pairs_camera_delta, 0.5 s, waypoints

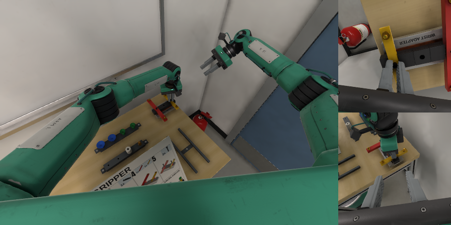R 180 -216 774, -75 52 42, -25 -80 55, 40. L 9 -78 886, 0 56 83, -98 17 -12, 8. Base. Camera 742, 0 -57 -82

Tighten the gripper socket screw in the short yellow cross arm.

R: position x=+0 y=+0 z=+0 | L: position x=+0 y=+1 z=-1 rotation rx=-0.1 ry=+16.3 rz=+23.7 grip=+15 | base forward=+0 left=+0 turn_left=+0.0
